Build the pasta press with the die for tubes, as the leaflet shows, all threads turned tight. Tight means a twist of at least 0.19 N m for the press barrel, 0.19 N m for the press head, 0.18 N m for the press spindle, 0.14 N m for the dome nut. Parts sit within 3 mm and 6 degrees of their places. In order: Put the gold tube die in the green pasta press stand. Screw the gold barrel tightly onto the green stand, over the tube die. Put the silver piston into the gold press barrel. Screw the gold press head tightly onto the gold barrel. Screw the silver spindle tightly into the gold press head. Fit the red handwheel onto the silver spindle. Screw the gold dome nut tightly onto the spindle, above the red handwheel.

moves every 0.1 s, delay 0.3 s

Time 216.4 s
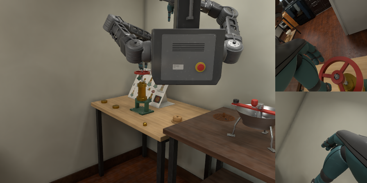C514 R557466662501585553520448583096t515488623i521606624m504606625r487607622e636473606 L510556638502600499545500589056t515489624i523419626m506418625r490460566e459483606

L501527457499498500500t500501500i500501500m500499500r500500501e490505495
L501534461499498500500i500499500m500499500
L501540466500498500500e494521507
L501543470500498500500e494527511
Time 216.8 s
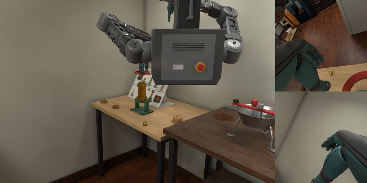C514 R557466662501585553520448583096t515488623i521606624m504606625r487607622e636473606 L511560617501600500543500590047t515483624i523421625m506422625r490459566e451482599

L501544473e494533512
L500544473500498500500e496534511
L500545472e498537511
L501544473500498500500e499537510
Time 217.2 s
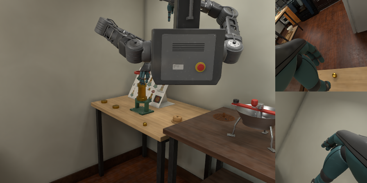C514 R557466662501585553520448583096t515488623i521606624m504606625r487607622e636472606 L511577601501600499541500591049t515485624i523421625m506421625r490460566e448490602

L501544473500498500500e499541508
L501544473e501542507
Re501500500 L501542475500499500500e499544503
L501540480500498500500e502540501
